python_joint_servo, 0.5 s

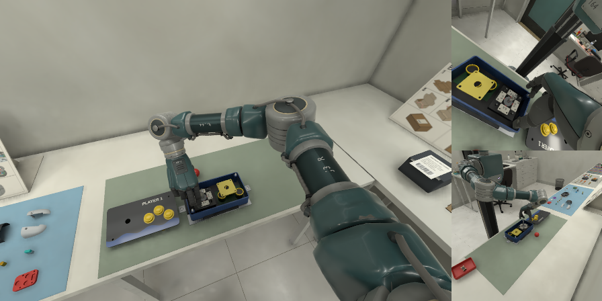R joints 85 21 -101 76 -63 100 54, 472 -48 82, 0 -4 -100, -100 -4 0, 67, tips 15 1 126, 18 95 127, 4 71 120, -10 40 66, -21 39 59. Torso joints 687. Base. Head -20 46. Camera 130 -30 607, 65 -24 -72, -34 -94 0
arm.servo_j([1.488, 0.360, -1.771, 1.334, -1.099, 1.751, 0.948])
arm.gripper.move(0.067)
arm.move_thumb(0.015, 0.001, 0.126)
arm.move_index(0.018, 0.095, 0.127)
arm.move_middle(0.004, 0.071, 0.120)
arm.move_ring(-0.010, 0.040, 0.066)
arm.move_little(-0.021, 0.039, 0.059)
torso.move(0.687)
base.move(0.000, 0.000, 0.000)
head.move(-0.351, 0.799)

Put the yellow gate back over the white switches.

arm.gripper.move(0.096)
arm.move_thumb(0.015, -0.012, 0.123)
arm.move_index(0.023, 0.106, 0.125)
arm.move_middle(0.007, 0.107, 0.125)
arm.move_ring(-0.010, 0.041, 0.066)
